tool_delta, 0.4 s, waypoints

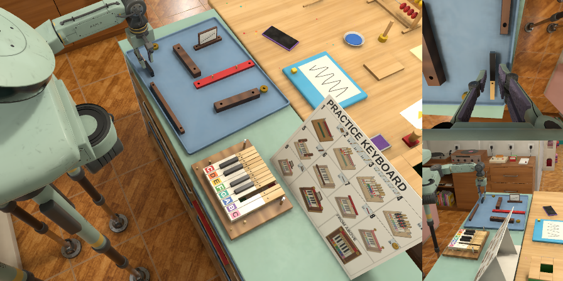R -245 948 914, 0 100 0, -85 0 -52, 24. Base. Camera 1012, 0 86 51, 100 0 0

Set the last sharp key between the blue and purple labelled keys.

R500500517 B500500500
